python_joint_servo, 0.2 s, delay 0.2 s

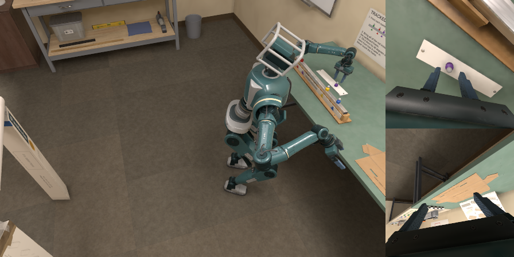R joints 115 97 -98 134 -111 70 -136, 424 -387 959, 71 -5 -70, 8 100 0, 110. L joints 89 55 -82 74 -92 97 -113, 531 395 869, 0 -1 -100, -74 67 -1, 44. Torso joints 264. Base. Camera -92 -1332 2086, -17 65 -74, 97 23 -3
right.servo_j([2.008, 1.693, -1.716, 2.332, -1.946, 1.218, -2.371])
right.gripper.move(0.110)
left.servo_j([1.560, 0.967, -1.430, 1.295, -1.605, 1.692, -1.977])
left.gripper.move(0.044)
torso.move(0.264)
base.move(0.000, 0.000, 0.000)

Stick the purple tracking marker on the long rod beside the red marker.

left.servo_j([1.527, 0.969, -1.436, 1.299, -1.614, 1.654, -1.977])
